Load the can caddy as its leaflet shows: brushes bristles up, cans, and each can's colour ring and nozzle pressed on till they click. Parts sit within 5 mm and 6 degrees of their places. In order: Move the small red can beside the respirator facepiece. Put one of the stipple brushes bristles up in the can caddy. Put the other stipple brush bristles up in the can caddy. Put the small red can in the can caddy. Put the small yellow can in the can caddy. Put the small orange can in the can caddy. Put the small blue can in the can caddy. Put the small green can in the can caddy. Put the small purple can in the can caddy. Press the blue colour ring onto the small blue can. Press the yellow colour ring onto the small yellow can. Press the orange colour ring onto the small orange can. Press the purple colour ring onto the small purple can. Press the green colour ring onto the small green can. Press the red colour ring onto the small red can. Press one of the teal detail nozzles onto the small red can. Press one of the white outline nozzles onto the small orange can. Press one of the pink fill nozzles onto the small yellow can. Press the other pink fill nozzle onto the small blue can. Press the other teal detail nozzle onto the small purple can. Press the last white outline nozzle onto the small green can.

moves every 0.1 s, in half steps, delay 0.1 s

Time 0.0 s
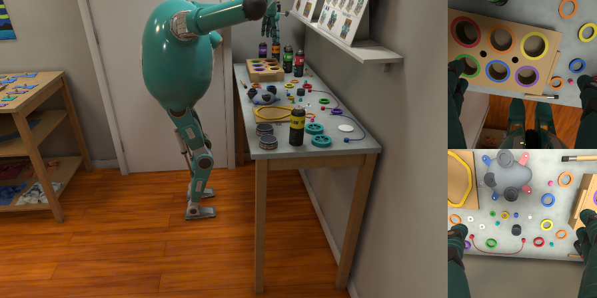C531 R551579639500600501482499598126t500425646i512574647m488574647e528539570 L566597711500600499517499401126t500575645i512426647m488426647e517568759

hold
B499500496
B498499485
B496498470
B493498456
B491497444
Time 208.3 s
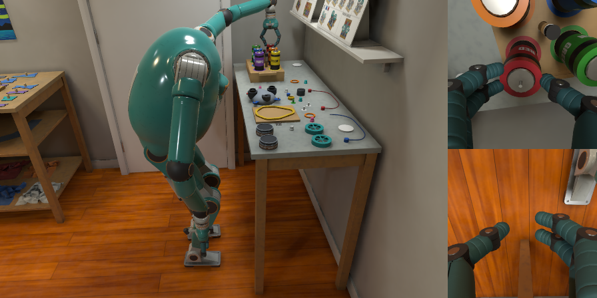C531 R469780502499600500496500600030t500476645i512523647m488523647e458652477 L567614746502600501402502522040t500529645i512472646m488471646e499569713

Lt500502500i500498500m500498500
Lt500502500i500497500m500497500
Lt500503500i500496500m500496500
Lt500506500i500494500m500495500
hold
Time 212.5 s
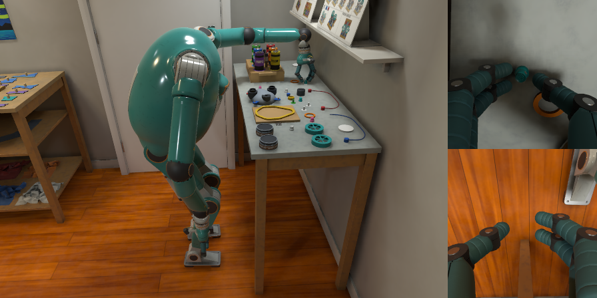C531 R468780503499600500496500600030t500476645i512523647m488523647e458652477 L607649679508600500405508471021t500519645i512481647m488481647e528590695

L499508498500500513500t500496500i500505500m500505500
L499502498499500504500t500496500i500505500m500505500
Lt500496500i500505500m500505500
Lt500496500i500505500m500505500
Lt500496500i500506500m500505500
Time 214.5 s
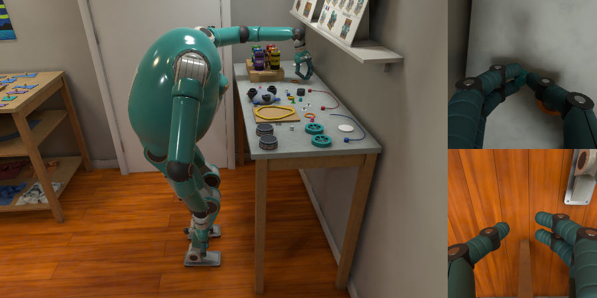C531 R468780502500600500496500600030t500476645i512523647m488523647e458652477 L607644679528596502408527471004t500512645i512491647m488490647e522589701

L491458510499496484500
L481452532497494499500
L471444557497492510500
L464442572498492513500
L459444578499492515500
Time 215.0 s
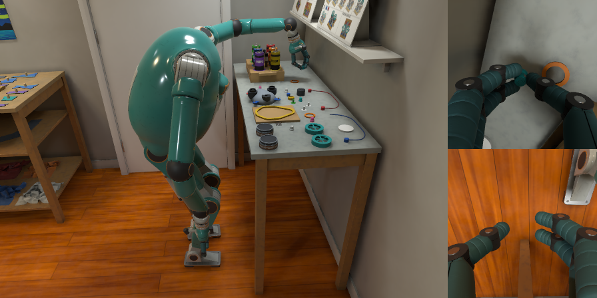C531 R469780503500600500496500600030t500476645i512523647m488523647e458652477 L602630688533594502412532466004t500512645i512491647m488490647e512581708

L457448578497492516500
L458450580496492514500
L458450580498492513500
L458452580498492513500
L456454581498492513500
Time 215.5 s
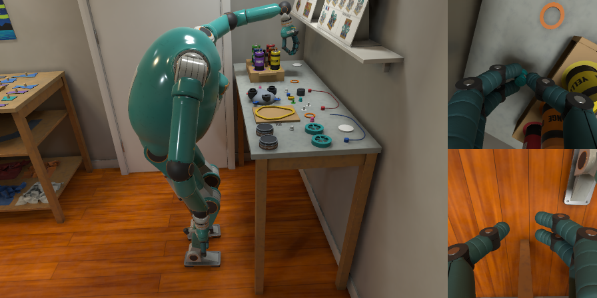C531 R468780503500600500496500600030t500476645i512523647m488523647e458652477 L590616710520598502411519458004t500512645i512491647m488490647e505573711

L454460581498492513500
L450466583499492515500
L447472584499492515500t500495498m500505498
L441480582498490513500i500503498
L441488575498490513500
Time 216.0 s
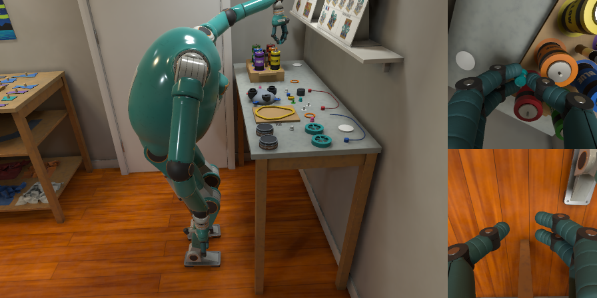C531 R468780502499600500496500600030t500476645i512523647m488523647e458652477 L577606733507600500413507451004t500512645i512491647m488490647e503568712

L449496562499494511500i500503499
L464502542501496508500
L480502522
hold
L500500500
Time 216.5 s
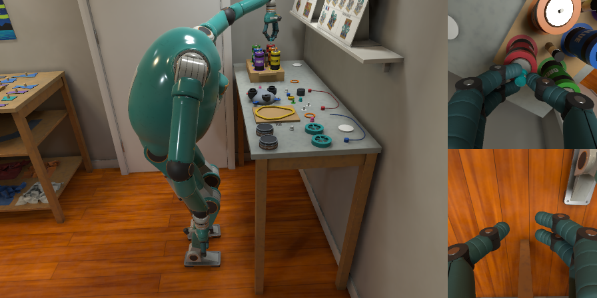C531 R468780502499600500496500600030t500476645i512523647m488523647e458652477 L566605745500600500415500447004t500512645i512492647m488490647e502567712

hold
hold
L501506502502500495500
L501512502504500492500
L500508500502500493500
hold
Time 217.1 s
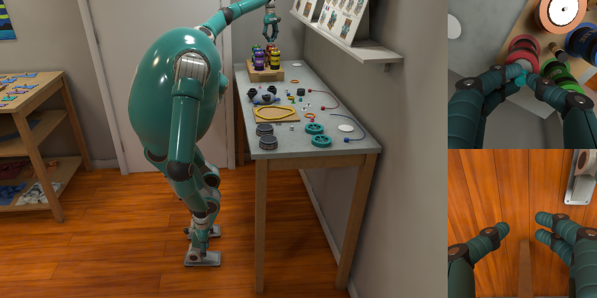C531 R468780502500600500496500600030t500476645i512523647m488523647e458652477 L566607746504600502415504447004t500512645i512492647m488490647e499567713

hold
hold
L498502501
L498504501
L500504500
L502506499
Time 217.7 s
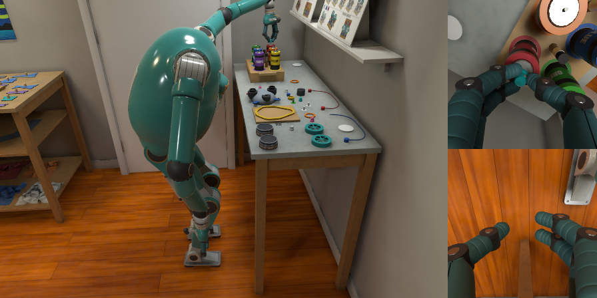C531 R468780502499600500496500600030t500476645i512523647m488523647e458652477 L566607746505600502415505447004t500512645i512492647m488490647e498567713

L500506500
L500506500
hold
hold
hold
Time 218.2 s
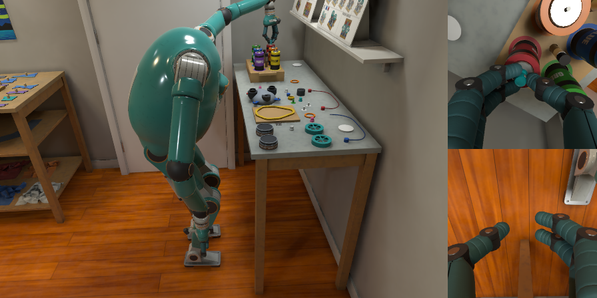C531 R468780503499600500496500600030t500476645i512523647m488523647e458652477 L566609746505600502415505447004t500512645i512492647m488490647e498567714

L500506500t500491497i500506498m500508497
L500512500t500486494i500510496m500512495
L500514500t500485493i500511495m500513494e498494501
L501518502499500503500m500513494e499498498
hold
hold
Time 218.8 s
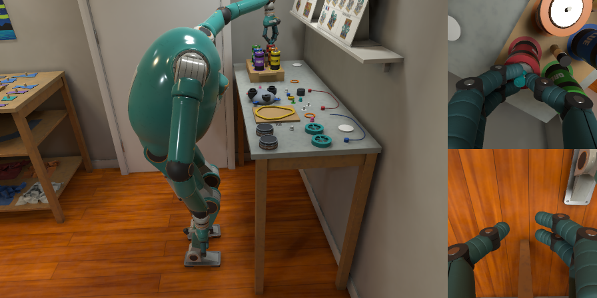C531 R468780503500600500496500600030t500476645i512523647m488523647e458652477 L566610745505600502415505447001t500510645i512493646m488491646e497567714

L501510502
L501504502
L501498502
L500494500
L500494500
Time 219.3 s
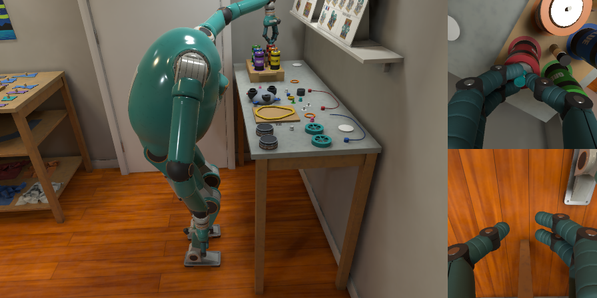C531 R468780502499600500496500600030t500476645i512523647m488523647e458652477 L567609746504600501415504447001t500510645i512493646m488491646e498567713

hold
hold
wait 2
L500500500
L500504500t500489495i500507497m500510496
Lt500496499i500503499m500504499
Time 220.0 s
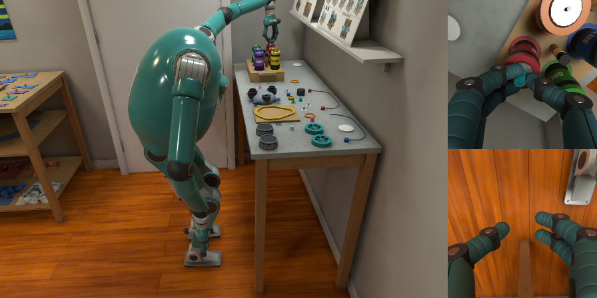C531 R469780502499600500496500600030t500476645i512523647m488523647e458652477 L567609746504600501415504447001t500510645i512493646m488491646e498567713

Lt500501500i500499500m500499500
Lt500502500i500498500m500498500
Lt500503500i500497500m500497500
Lt500504500i500496500m500496500
Lt500508500i500490500m500491500
Lt500505500i500488500m500491499
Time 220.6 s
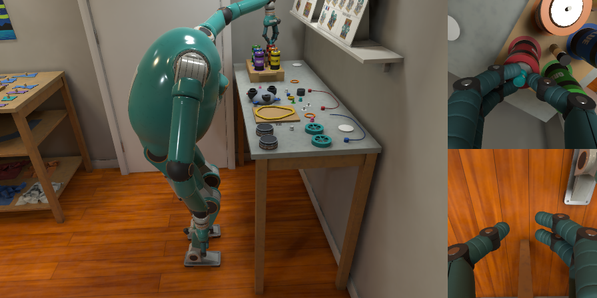C531 R468780503499600500496500600030t500476645i512523647m488523647e458652477 L567609746504600501415504447008t500514645i512490646m488488647e498567713

Lt500503500i500489500m500492499
Li500494500m500496500
Lt500501500i500500501m500500501
Li500503501m500502501
Li500503500
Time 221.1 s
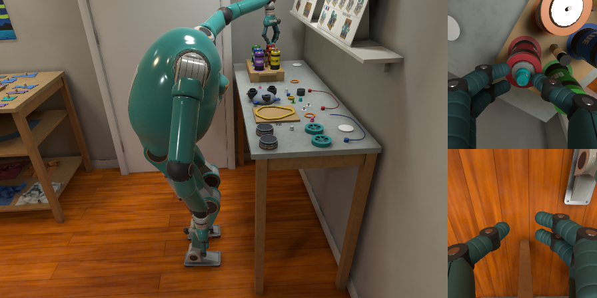C531 R468780503499600500496500600030t500476645i512523647m488523647e458652477 L567609746504600501415504447024t500520645i512478646m488479646e498567713

hold
hold
L500480500
L500460494t500501500i500499500m500499500
L507460464
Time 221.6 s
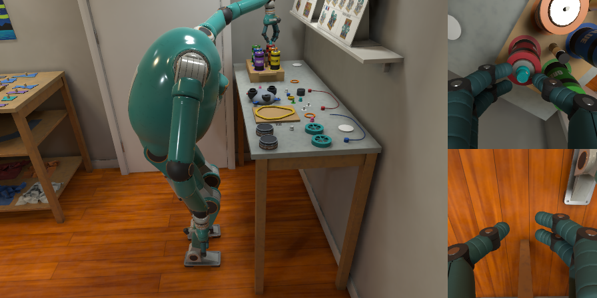C531 R468780503499600500496500600030t500476645i512523647m488523647e458652477 L567606746504600501415504447022t500520645i512481646m488481647e499566713

L511472433
L514486411t500501500
L516498399
L516506395499500503500
L515512395
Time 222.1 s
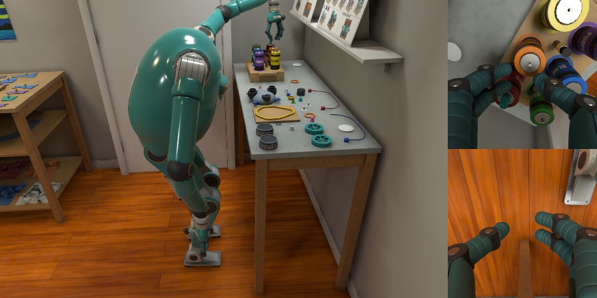C531 R468780502499600500496500600030t500476645i512523647m488523647e458652477 L570601724504600502415504447025t500522645i512480646m488480647e496564713

L515518397
L515522397e520508495
L514528400498500501500e523506492
L512534401e527514493
L510544401497500503500e533524491
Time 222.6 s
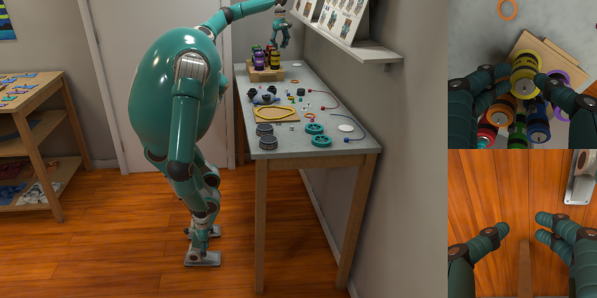C531 R468780503499600500496500600030t500476645i512523647m488523647e458652477 L573608695503600502415503447025t500522645i512480646m488480647e500566712

L508546408
L507556411
L506560413
L504564414498500501500
L503566418
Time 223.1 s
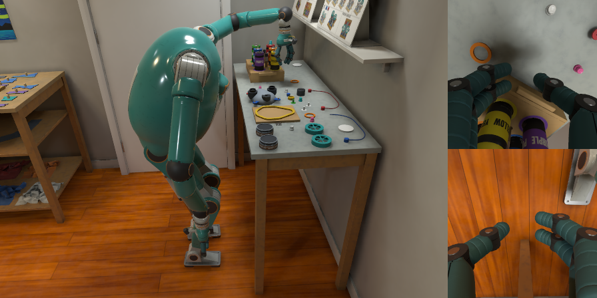C531 R468780502499600500496500600030t500476645i512523647m488523647e458652477 L575622670501600501415502447025t500522645i512480646m488480647e510574709

L504568420498500501500
L504564425499500503500
L502552438
L500538458498500501500
L500520477
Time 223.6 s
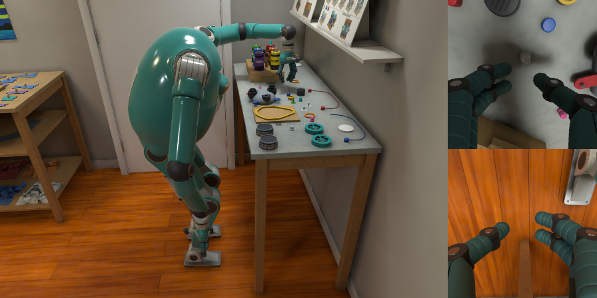C531 R469780502499600500496500600030t500476645i512523647m488523647e458652477 L576639650500600501415500447025t500522645i512480646m488480647e521585702

L500506494
hold
hold
L501518502
L503536501
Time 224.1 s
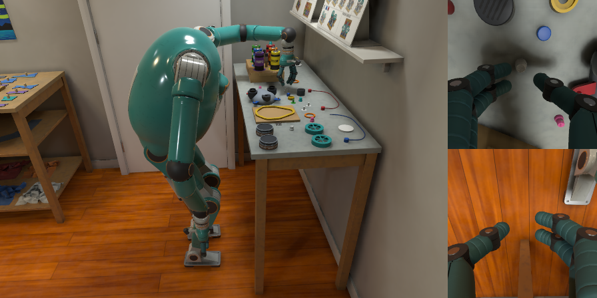C531 R469780502500600500496500600030t500476645i512523647m488523647e458652477 L576641649500600500415500447025t500522645i512480646m488480647e522587701

L500536500e500508500
L500524500t500496500i500504500m500505500
L500518500i500505500m500506500
L497518499t500496500i500505500m500506500
Lt500496500i500505500m500506500
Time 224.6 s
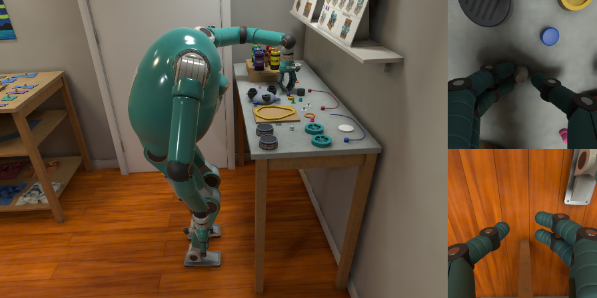C531 R468780502499600500496500600030t500476645i512523647m488523647e458652477 L575649649500600500415500447017t500518645i512483647m488484647e522589701

L500502500t500496500i500505500m500506500
Lt500496500i500505500m500506499
Lt500496500i500505500m500506499
Lt500496500i500505500m500506500
Lt500499500i500501500m500502500
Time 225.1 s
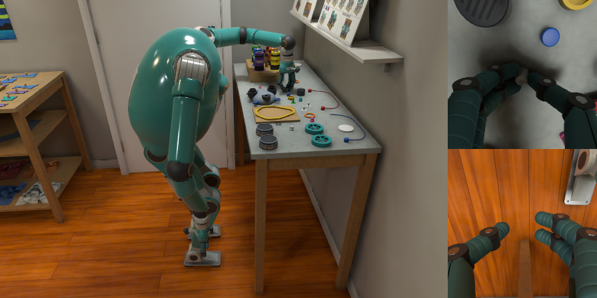C531 R468780502499600500496500600030t500476645i512523647m488523647e458652477 L575650649500600500415500447006t500514646i512489647m488492647e522590701

Lt500497498i500503498m500501499
L500502500t500494497i500504498m500502498
hold
Li500505498m500504498
Lm500503499
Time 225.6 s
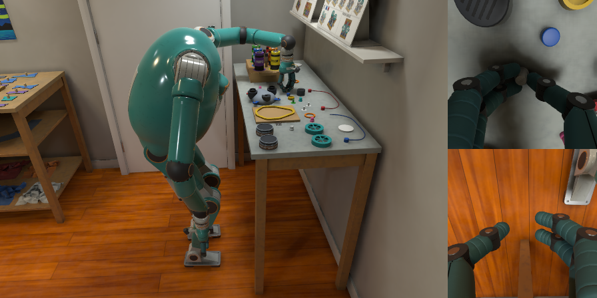C531 R468780502499600500496500600030t500476645i512523647m488523647e458652477 L575650649500600500415500447004t500513645i512490647m488493646e522590701

hold
L500498500
L502488499
L503474503
L505458515500504500500
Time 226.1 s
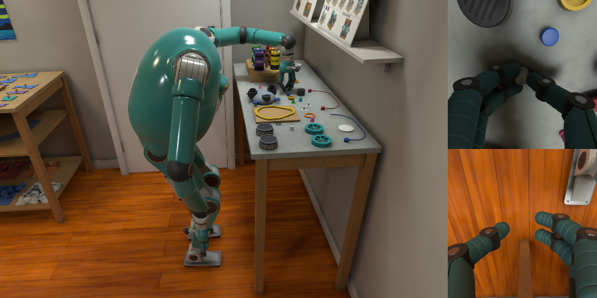C531 R468780503499600500496500600030t500476645i512523647m488523647e458652477 L576648649500600500415500447004t500513645i512490647m488494646e522589701

L505444528500508500500
L506436549500510500500
L507434569500512500500
L507436580500512500500
L505438583501512502500
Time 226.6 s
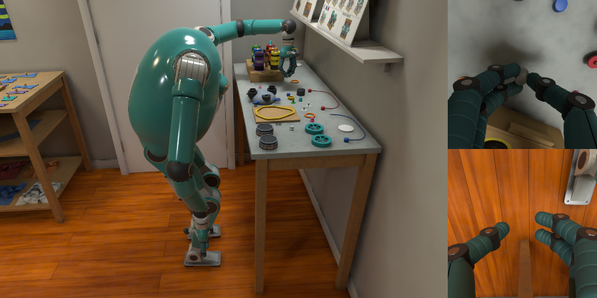C531 R469780502500600500496500600030t500476645i512523647m488523647e458652477 L578631662500600500411500455004t500513645i512490647m488494646e518581705

L508438584500512500500
L509440586502512499500
L504442585502510499500
L502442586500510500500
L497448590500512500500e479470507
